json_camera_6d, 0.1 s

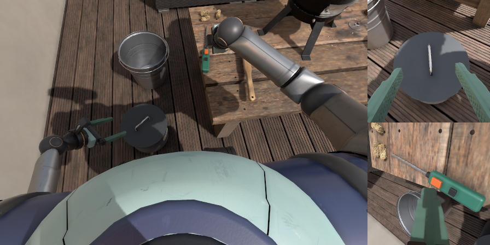R 105 -302 667, -7 -28 96, 10 95 29, 0. L -279 17 705, 50 -24 83, 72 64 -25, 80. Camera 1004, 0 -36 -93
{"right": {"position": [0.105, -0.302, 0.667], "rotation": [0.993, -0.114, 0.039, 0.099, 0.953, 0.286], "gripper": 0.000}, "left": {"position": [-0.279, 0.017, 0.705], "rotation": [0.472, -0.728, -0.497, 0.725, 0.641, -0.251], "gripper": 0.080}}

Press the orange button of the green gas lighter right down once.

{"right": {"position": [0.102, -0.311, 0.693], "rotation": [0.992, -0.115, 0.040, 0.099, 0.953, 0.288], "gripper": 0.000}, "left": {"position": [-0.279, 0.017, 0.705], "rotation": [0.471, -0.728, -0.498, 0.724, 0.642, -0.253], "gripper": 0.080}}
